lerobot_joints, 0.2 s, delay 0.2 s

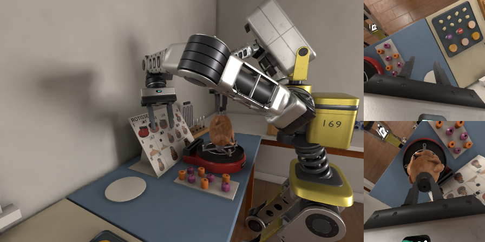R joints 148 15 -120 109 -37 71 98, 328 -33 286, 0 0 -100, 50 87 0, 29. L joints 132 49 -123 90 -66 115 -5, 394 344 289, -32 25 -91, 62 78 0, 48. Torso joints 381. Base. Camera 63 768 435, 51 -83 -24, -86 -51 -3
{"right_j1.pos": 147.8, "right_j2.pos": 15.5, "right_j3.pos": -120.0, "right_j4.pos": 108.9, "right_j5.pos": -37.5, "right_j6.pos": 70.8, "right_j7.pos": 98.2, "right_grip.pos": 26, "left_j1.pos": 132.0, "left_j2.pos": 49.2, "left_j3.pos": -122.8, "left_j4.pos": 90.4, "left_j5.pos": -66.0, "left_j6.pos": 115.2, "left_j7.pos": -5.1, "left_grip.pos": 44, "t1.pos": 380.7, "forward.pos": 0.0, "left.pos": 0.0, "turn_left.pos": 0.0}

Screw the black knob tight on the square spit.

{"right_j1.pos": 147.4, "right_j2.pos": 15.8, "right_j3.pos": -119.5, "right_j4.pos": 108.9, "right_j5.pos": -38.0, "right_j6.pos": 71.2, "right_j7.pos": 96.8, "right_grip.pos": 40, "left_j1.pos": 132.0, "left_j2.pos": 49.2, "left_j3.pos": -122.8, "left_j4.pos": 90.4, "left_j5.pos": -66.0, "left_j6.pos": 115.2, "left_j7.pos": -5.1, "left_grip.pos": 44, "t1.pos": 380.8, "forward.pos": 0.1, "left.pos": 0.0, "turn_left.pos": 0.0}
